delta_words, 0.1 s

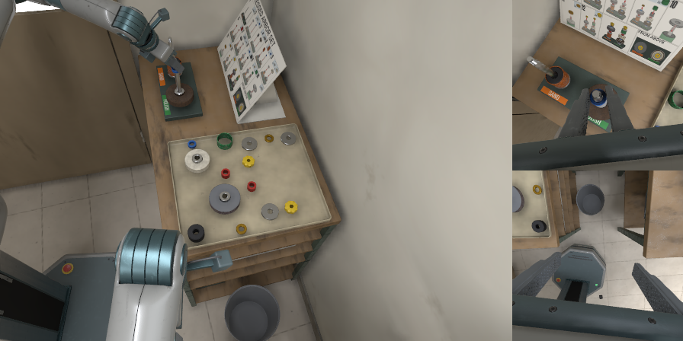R -92 678 121, 0 100 0, 7 0 -100, 128. L -202 819 887, 31 87 39, 78 0 -62, 28. Base. Camera 1020, 7 85 51, 100 -8 0

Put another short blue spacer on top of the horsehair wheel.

R right 0 L down 50 tipaway 0 close 8 B500500500
